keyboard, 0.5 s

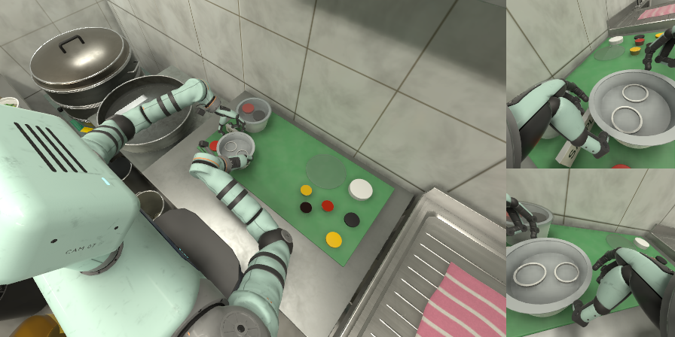R -72 716 431, -8 89 44, 98 0 19, 40, tips 12 3 97, 12 75 97, 5 37 62. L -97 718 564, 8 89 -45, -98 0 -19, 40, tips 12 -3 97, 12 -75 97, 5 -37 62. Base. Camera 803, -2 87 49, 100 3 0

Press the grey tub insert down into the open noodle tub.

R> d2 f2 s11 L> a2 f2 w11 x1
